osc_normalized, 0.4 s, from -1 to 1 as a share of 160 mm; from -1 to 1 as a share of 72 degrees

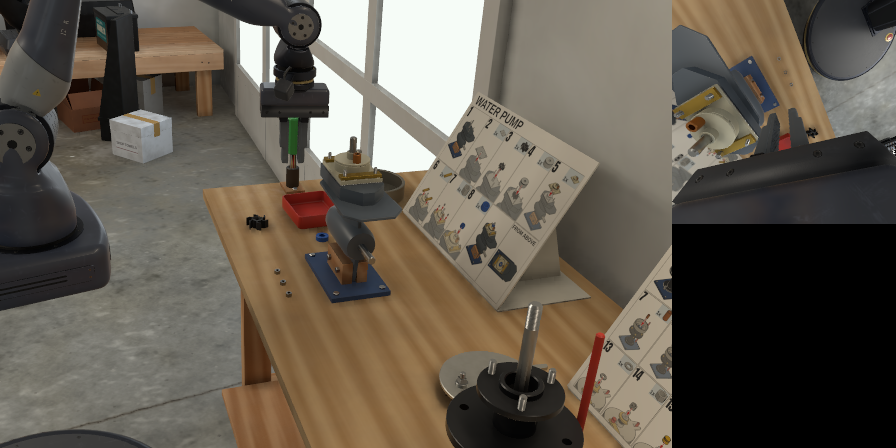R 475 -123 236, -1 0 -100, -92 38 1, 16. Base. Camera -101 -1210 700, 47 77 -43, 86 -51 4

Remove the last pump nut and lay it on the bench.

[0.616, -0.062, 0.121, -0.007, 0.004, -0.566, 0.71, 0.000, 0.000, 0.000]
